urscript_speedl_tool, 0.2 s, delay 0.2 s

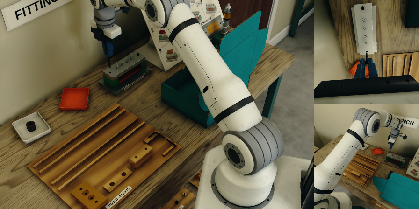R -176 887 1175, 0 100 1, 73 1 -68, 9. Base. Camera 1913, 0 70 71, 100 0 0

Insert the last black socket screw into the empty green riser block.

speedl(in_tool([0.000, 0.000, 0.019, 0.00, 0.00, 0.00]), a=5)
rq_move(255)
set_base([0.000, 0.000, 0.00])
